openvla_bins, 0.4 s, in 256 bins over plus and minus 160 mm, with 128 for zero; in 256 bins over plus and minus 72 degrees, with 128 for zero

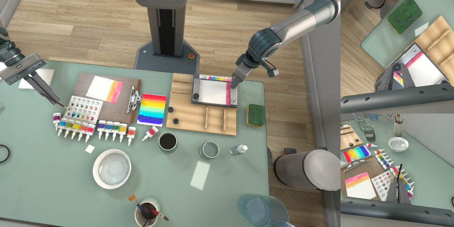R -450 -52 685, 43 74 52, -78 59 -19, 5. L 297 -137 798, 1 32 95, -68 70 -23, 24. Base. Camera 770, -1 -32 -95

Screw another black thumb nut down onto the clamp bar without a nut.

128 128 128 128 128 128 0 128 128 128 128 139 160 31 128 128 128
